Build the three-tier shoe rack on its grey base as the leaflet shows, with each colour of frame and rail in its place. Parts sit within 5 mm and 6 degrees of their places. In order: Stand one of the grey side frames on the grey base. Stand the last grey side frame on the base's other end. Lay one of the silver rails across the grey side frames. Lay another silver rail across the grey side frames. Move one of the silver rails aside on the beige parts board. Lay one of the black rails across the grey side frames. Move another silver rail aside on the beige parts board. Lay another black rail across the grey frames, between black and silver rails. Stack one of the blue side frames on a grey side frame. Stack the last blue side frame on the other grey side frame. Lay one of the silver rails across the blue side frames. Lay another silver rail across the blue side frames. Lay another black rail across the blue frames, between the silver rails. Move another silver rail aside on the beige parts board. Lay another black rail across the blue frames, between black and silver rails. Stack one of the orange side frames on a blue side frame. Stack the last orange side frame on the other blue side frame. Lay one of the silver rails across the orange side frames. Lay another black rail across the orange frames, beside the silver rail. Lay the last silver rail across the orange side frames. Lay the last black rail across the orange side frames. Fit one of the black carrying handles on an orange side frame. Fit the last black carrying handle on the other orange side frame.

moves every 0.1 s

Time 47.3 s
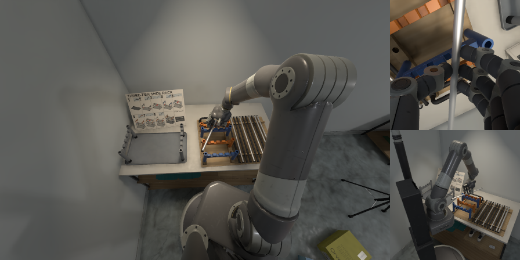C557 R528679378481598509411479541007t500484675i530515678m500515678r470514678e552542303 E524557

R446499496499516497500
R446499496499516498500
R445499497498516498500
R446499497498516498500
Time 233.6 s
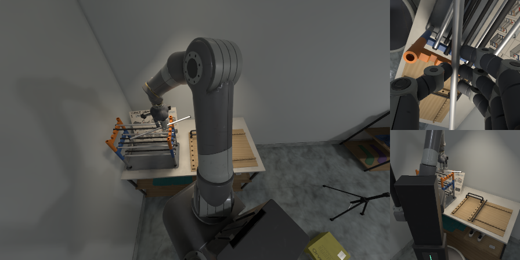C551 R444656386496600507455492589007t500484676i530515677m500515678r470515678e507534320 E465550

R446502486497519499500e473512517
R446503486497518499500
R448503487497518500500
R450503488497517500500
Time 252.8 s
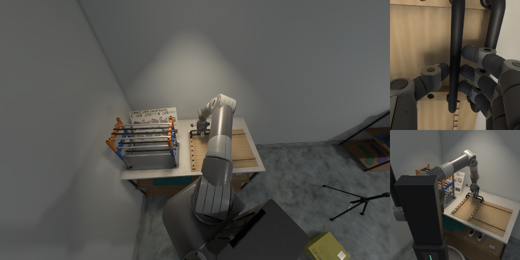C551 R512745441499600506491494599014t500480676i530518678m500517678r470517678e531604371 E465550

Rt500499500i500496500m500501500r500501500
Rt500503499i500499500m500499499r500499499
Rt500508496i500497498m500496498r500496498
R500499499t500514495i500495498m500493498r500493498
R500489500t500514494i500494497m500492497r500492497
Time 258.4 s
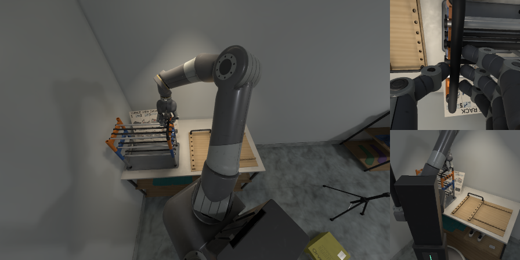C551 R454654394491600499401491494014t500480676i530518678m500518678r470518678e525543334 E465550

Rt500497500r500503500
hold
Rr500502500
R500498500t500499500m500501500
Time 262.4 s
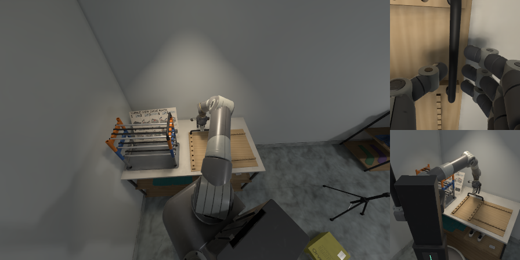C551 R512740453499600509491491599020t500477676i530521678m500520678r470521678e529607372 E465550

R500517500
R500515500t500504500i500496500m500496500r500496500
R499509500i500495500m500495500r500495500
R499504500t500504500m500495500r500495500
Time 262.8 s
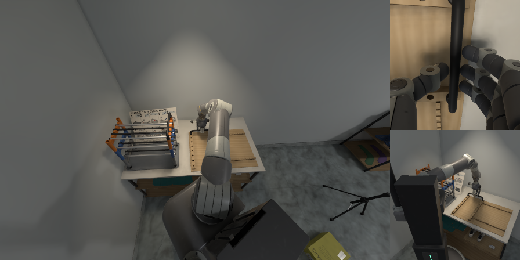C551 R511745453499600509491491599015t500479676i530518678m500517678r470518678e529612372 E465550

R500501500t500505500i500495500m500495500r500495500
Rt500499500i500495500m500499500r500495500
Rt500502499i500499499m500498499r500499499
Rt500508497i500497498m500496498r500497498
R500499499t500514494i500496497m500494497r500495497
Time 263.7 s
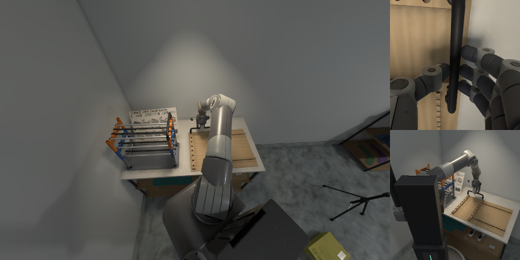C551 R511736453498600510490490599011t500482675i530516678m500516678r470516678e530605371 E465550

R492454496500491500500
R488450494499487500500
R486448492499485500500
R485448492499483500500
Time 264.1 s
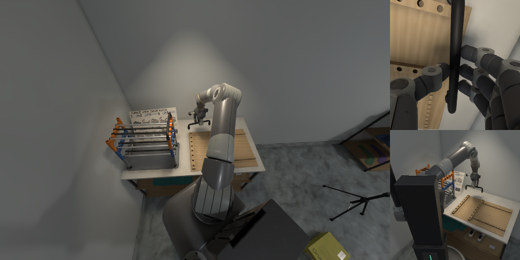C551 R506712450497599510470490595011t500482675i530516678m500516678r470516678e532588367 E465550

R484448491499482500500e504468486
R483448491499482500500e504471485
R483449491499482500500e502473485
R483449491499482500500
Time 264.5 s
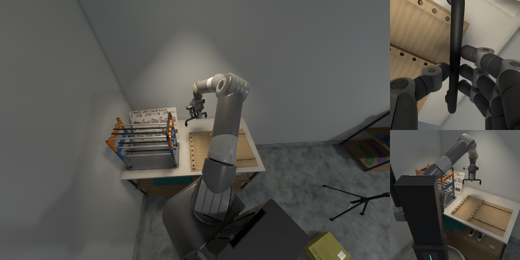C551 R498689446494599509445490583011t500482675i530516678m500516678r470516678e533574360 E465550

R483449491499481500500
R482449491499481500500
R482450491499481500500
R481451490499481500500
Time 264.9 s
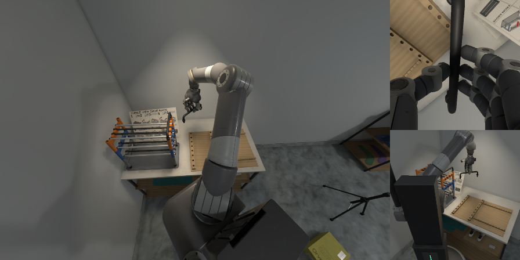C551 R491667441492599507424490564011t500482675i530516678m500516678r470516678e532563353 E465550

R478452489499481500500e497484488
R476452488499481500500
R474454487499481500500
R471456486499482500500
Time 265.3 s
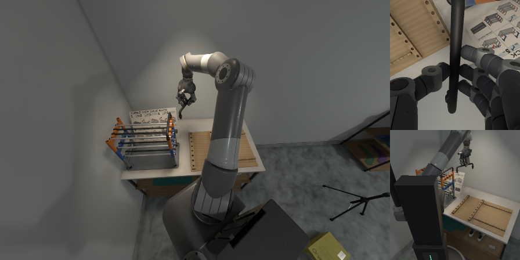C551 R480646436491600504409490539011t500482675i530516678m500516678r470516678e529555347 E465550

R468459484499482500500
R465462482499483501500
R461469480499484500500
R457477479500486500500e485495496
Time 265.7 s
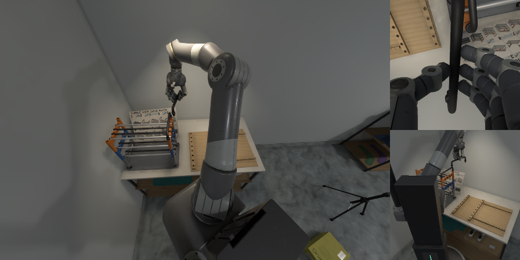C551 R464631427490600501402490515011t500482675i530516678m500516678r470516678e522550343 E465550

R453487477500489500500
R452496475499491500500
R452501475499493500500
R452504475500495500500
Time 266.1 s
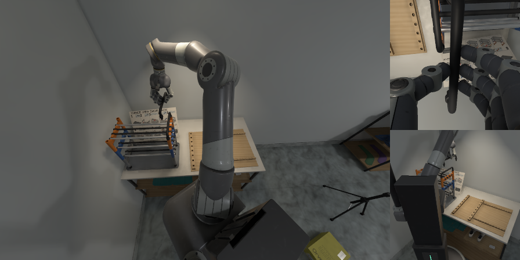C551 R443629416491600499400491503011t500482675i530516678m500516678r470516678e515549342 E465550

R452506475500497501500
R452506475500497501500e482504504
R453507475500497500500
R453508475500498500500
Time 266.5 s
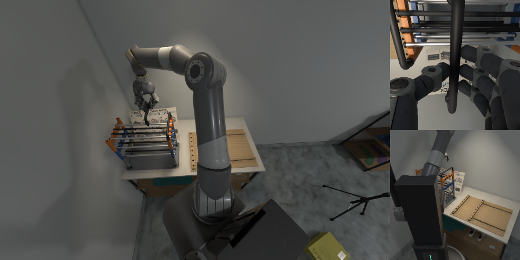C551 R422633405491600499400491498011t500482675i530516678m500516678r470516678e505550343 E465550

R452507475500498501500
R453507475500498501500
R453508475
R453508476500499501500e472511503
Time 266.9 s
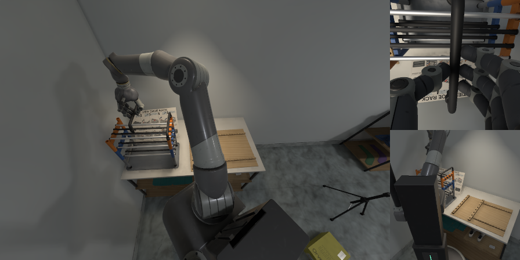C551 R401636394491600499401490496011t500482675i530516678m500516678r470516678e493553344 E465550

R452508475e471513503
R453508475501499500500e468513500
R454508475
R456508477
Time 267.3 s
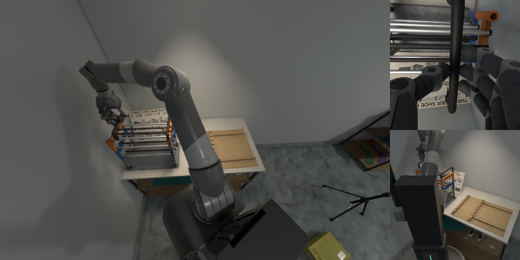C551 R380640383491600499401491495011t500482675i530516678m500516678r470516678e478559344 E465550

R465506482500500501500
R475504487
R488502493
R497501498
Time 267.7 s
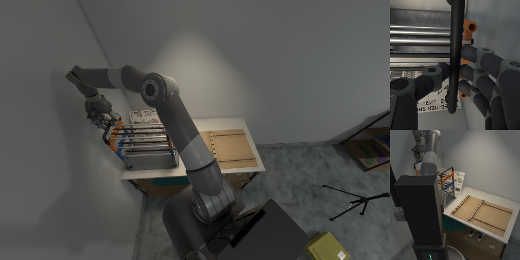C551 R371642378491600499401491495011t500482675i530516678m500516678r470516678e469563342 E465550

hold
hold
Rt500512496i500493497m500492497r500493497
hold
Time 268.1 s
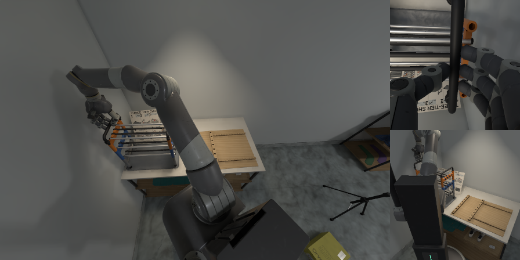C551 R371642378490600499401490495011t500481675i530516678m500516678r470516678e469563342 E465550

R495501504
R487503512500499501500
R479506520
R474507524500499501500
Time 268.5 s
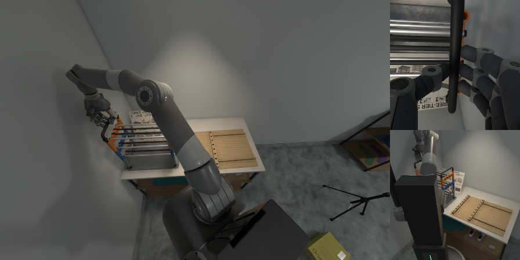C551 R364643384489599498401489494011t500481676i530515678m500515678r470515678e463569343 E465550

R477510520
R486513511500500501500
R495514505
R499514503501500501500
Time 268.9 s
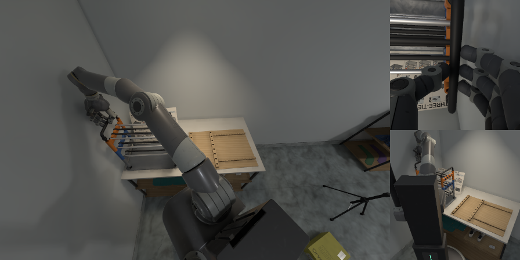C551 R359649389489599498401488494011t500481676i530515678m500515678r470515678e454580343 E465550

R500515501
R500515500
R500512500
R500505501
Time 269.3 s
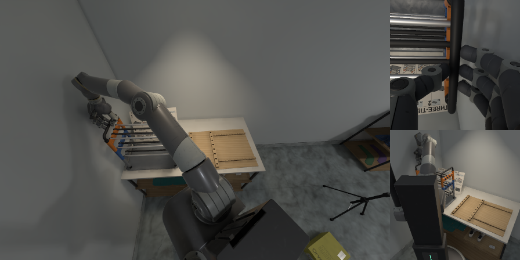C551 R359654389488599498401488494011t500481676i530515677m500515678r470515677e455581344 E465550

hold
hold
hold
R500501500t500507498i500497499m500496499r500497499
Rt500499500i500499500m500499500r500499500
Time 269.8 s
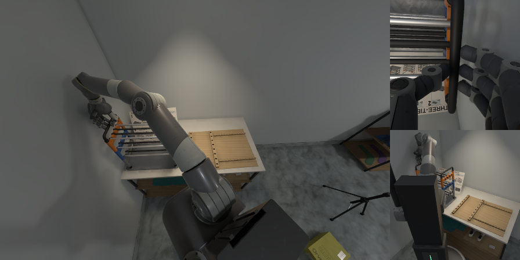C551 R359654389488599498401488494011t500481676i530515677m500515678r470516678e455581344 E465550

Rt500498500i500501500m500502500r500502500
Rt500497500i500503500m500503500r500503500
Rt500497500i500504500m500504500r500504500
hold
Rm500503500
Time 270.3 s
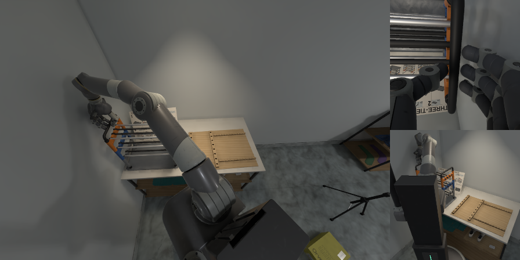C551 R359655389488599499401488493019t500477676i530519677m500520678r470520678e455581344 E465550

Ri500502501r500502500
R500493500
R500482500
R503471497t500492500i500509500m500508500r500508500e504490497
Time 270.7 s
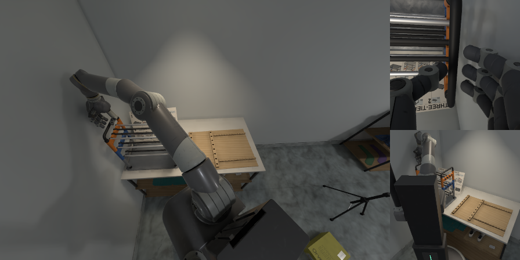C551 R359649389488599499401488494021t500476676i530521678m500521678r470521678e455580344 E465550

R509464493t500484500i500517500m500516500r500516500e511482497
R518468488t500477500i500520500m500523500r500523500
R527478482i500518500
R533486476
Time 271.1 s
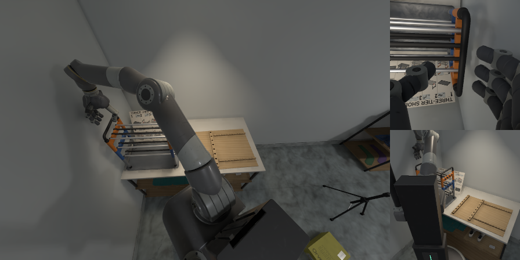C551 R368638383488599499401488493063t500456676i530541678m500542678r470543678e464568343 E465550

R537489473i500506500
R539490471m500502500r500502500
R538491472
R535492474t500499500e535474487
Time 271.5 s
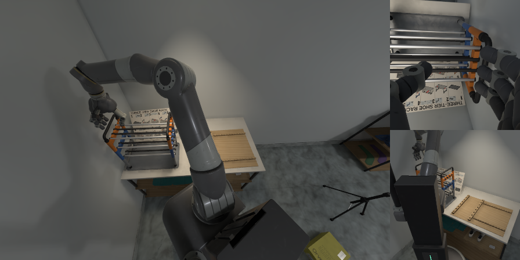C551 R385633370487599500401487493069t500453676i530545678m500545678r470545678e483551338 E465550

R527494480
R518496487
R508498494
hold
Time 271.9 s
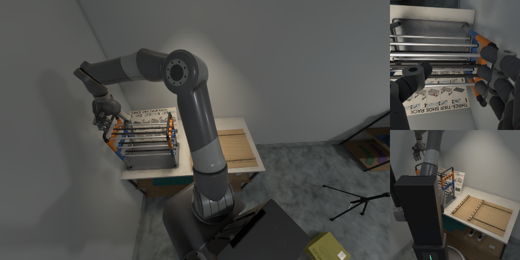C551 R391632365488599499401488493069t500453676i530545678m500545678r470545678e491545334 E465550

hold
hold
hold
hold
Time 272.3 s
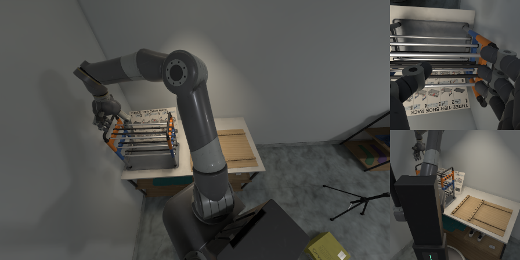C551 R391632366488599499401488493069t500453676i530545678m500545678r470545678e491545334 E465550

hold
hold
hold
hold
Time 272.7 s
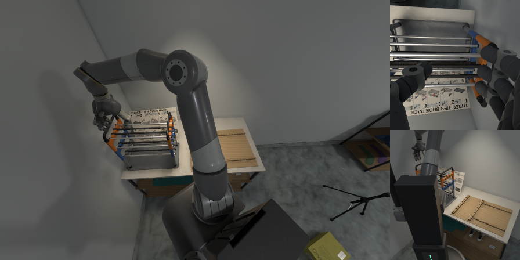C551 R391632366488599499401488493069t500453676i530545678m500545678r470545678e491545334 E465550

hold
hold
hold
hold
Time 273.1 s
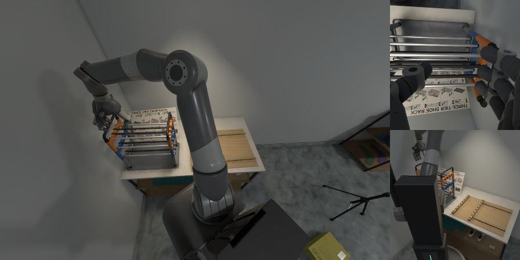C551 R391632366488599499401488493069t500453676i530545678m500545678r470545678e491545334 E465550

done
